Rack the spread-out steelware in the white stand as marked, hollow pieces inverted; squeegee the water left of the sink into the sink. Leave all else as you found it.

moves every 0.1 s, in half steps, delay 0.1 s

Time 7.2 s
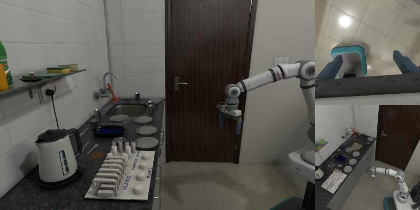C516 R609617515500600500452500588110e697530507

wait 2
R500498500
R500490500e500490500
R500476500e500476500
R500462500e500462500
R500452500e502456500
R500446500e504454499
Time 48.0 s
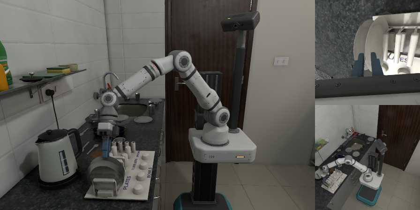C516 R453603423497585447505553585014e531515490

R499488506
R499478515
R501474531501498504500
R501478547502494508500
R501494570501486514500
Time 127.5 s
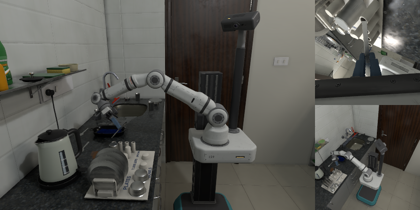C516 R454605505561554443525555579009e504540528

R512476483500542457500
R504480481502544456500
R495486481501544454500
R485490481501544454500
R473496482502544456500
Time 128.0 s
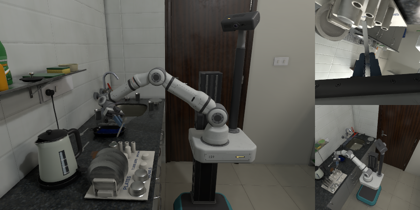C516 R455600500551531420573533560009e506539533

R465500482502542458500
R459506485501536463500
R460510487501530469500
R471508491501522479500
R482504494501514487500
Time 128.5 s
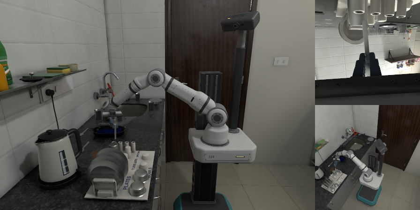C516 R446601496531518407595503532009e505541535

hold
hold
R500500500
hold
hold
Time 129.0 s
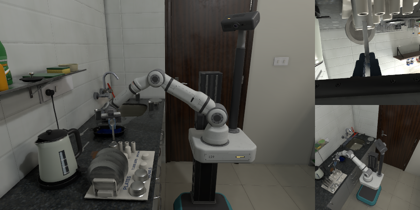C516 R444602496527517405596500528009e505542535

R498502499499500502500
R498506499
R498514500
R500518500
R500518500
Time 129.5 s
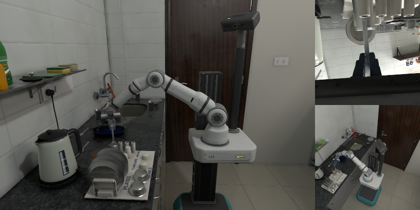C516 R444604496527517405596501528009e504543535

R502516500
R502510500
hold
hold
R500512500
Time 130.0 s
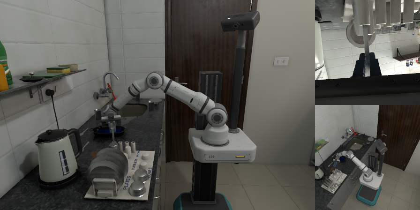C516 R444606496527517405596501528009e503544535

R498528500
R498546500
R500552500
R500542500
R500526500502500501510
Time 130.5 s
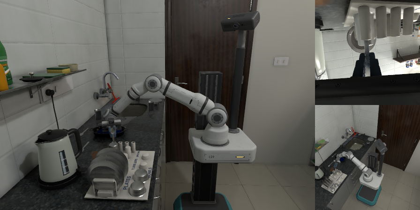C516 R444616496527517405596501528009e500551536

R500512500
R500504500500500500500
hold
hold
hold
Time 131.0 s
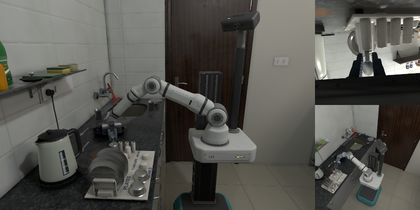C516 R444619496527517405596501528019e500552536

hold
hold
R497498511
R494496524
R488496534505500503500
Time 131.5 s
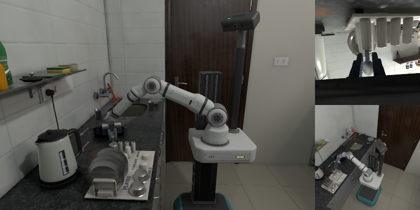C516 R443618497527517405596501528019e500552537

R479498534512498505500
R469504526526496512500
R461512518537494518517
R453516511546494522500
R449518510551492525500
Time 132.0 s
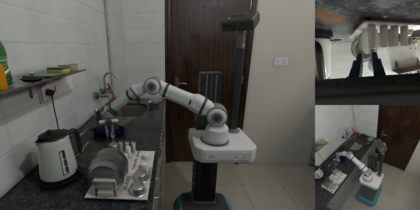C516 R436620504527540412595505532019e499552537

R447518511554492526500
R445518511556492527500
R444516514556492527500
R444514516554492526500
R444514516554492526500
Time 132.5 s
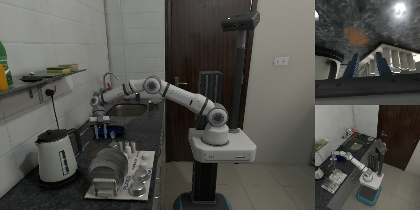C516 R421624508518582446590509543036e499550527

R442512516554492526500
R442510516556492527500
R443510518556492527500
R444506516554490526500
R444506516551492525500
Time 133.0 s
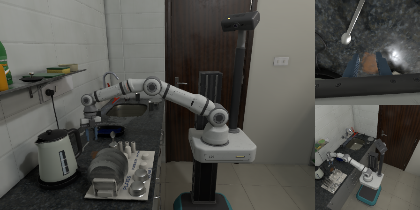C516 R406627512497600493584506553036e498550515

R452504514546494522500
R462504511537494518500
R473504509526496512500
R484502504516498508500
R494500501
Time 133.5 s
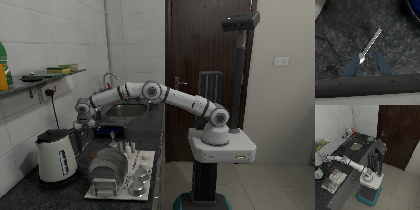C516 R395628515481595525581501559036e497554508

R498500500502500501500
hold
hold
R498520500
R495540503
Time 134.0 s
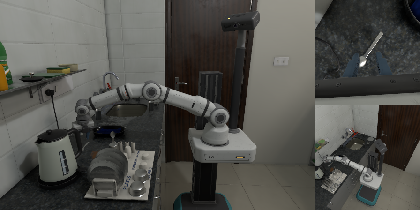C516 R394628515479594527581500559036e497555508

R493554506
R495552505
R497542505
R497526505
hold
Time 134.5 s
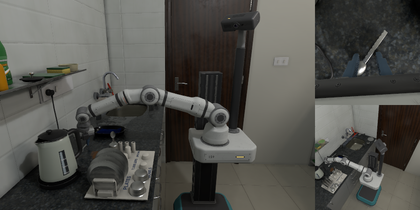C516 R393641517480594527581500559036e494561508

hold
R500504500502500500465
hold
hold
hold
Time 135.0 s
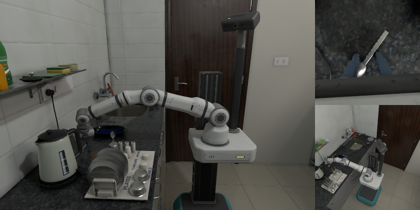C516 R393641517480594528581500559030e494562508

hold
hold
hold
hold
hold
